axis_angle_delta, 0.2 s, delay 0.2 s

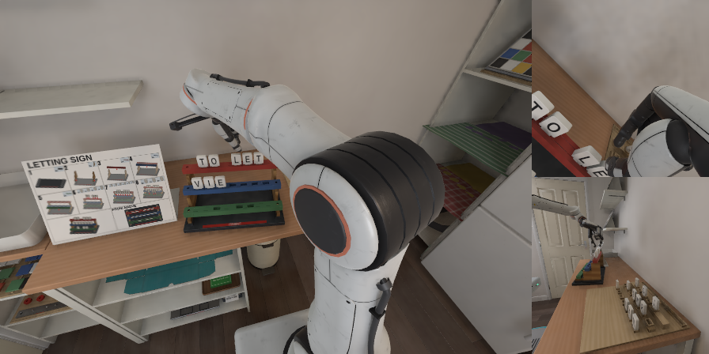R 669 86 271, 7 -33 -94, 99 -8 10, 6, tips 22 46 177, 22 86 178, 9 61 102, -14 57 93, -30 54 82. Base. Camera 23 137 677, 73 -18 -66, -23 -97 0

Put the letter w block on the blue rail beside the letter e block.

position: 5.5 -8.4 -1.4; rotation: 0.89 -0.25 0.38 3.9; gripper: 0.6; thumb: 0.0 0.0 0.0; index: -0.1 0.0 0.0; middle: -0.1 0.1 0.3; ring: 0.0 0.0 0.0; little: 0.0 0.1 0.3
base: 0.0 0.0 0.0
